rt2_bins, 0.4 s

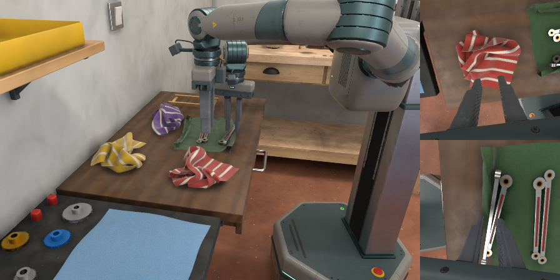R 507 94 842, 0 0 -100, 95 -32 0, 22. L 595 345 961, -1 0 -100, -22 -98 0, 30. Base. Camera 594 1177 1333, -1 -89 -45, -100 1 1

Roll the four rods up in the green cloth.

0 128 128 123 128 128 128 212 128 128 128 128 128 128 196 128 128 128
